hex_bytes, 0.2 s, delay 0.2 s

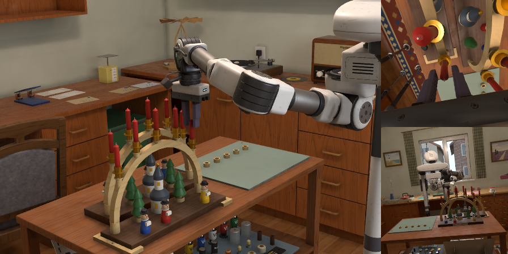R -10 449 1590, 0 100 0, -75 0 66, 27. Base. Camera 706, -1 28 96, 100 3 0

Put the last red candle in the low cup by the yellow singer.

6B47E8674800800800746800800800
